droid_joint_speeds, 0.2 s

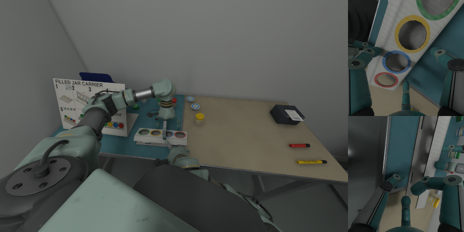R joints 31 0 -74 123 44 -117 117, 348 165 28, 49 46 -74, 84 -4 54, 17, tips 0 -12 152, 16 10 108, -16 9 109. L joints 65 46 -69 97 135 -126 -5, 438 250 51, -29 -11 -95, 14 98 -16, 116, tips 0 66 147, 57 -33 146, -57 -32 146. Torso joints 346. Base. Head 26 46. Camera 97 37 582, 62 30 -72, 44 -90 0

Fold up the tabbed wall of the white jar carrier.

[0.00, 0.00, 0.00, -0.01, 0.00, 0.01, 0.00, 0.93, 0.000, 0.026, -0.012, 0.000, 0.000, 0.000, 0.000, 0.000, 0.000, 0.00, 0.00, 0.01, 0.02, -0.03, 0.01, 0.00, 0.22, 0.000, -0.009, 0.002, 0.000, 0.000, 0.000, 0.011, 0.005, 0.001, 0.000, 0.000, 0.000, 0.00, 0.00, 0.00]
